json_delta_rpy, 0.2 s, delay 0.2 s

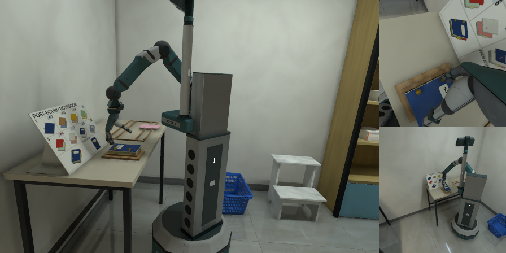R 95 469 102, -19 -57 -80, 26 76 -60, 94, tips 16 -8 124, 21 101 126, 4 101 126. Base. Camera -1003 956 477, 73 -64 -25, -65 -76 6

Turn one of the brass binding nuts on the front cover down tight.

{"arm": {"position": {"x": 13.8, "y": 7.6, "z": 0.0}, "rotation": {"roll": 0.0, "pitch": 0.0, "yaw": 24.6}}}
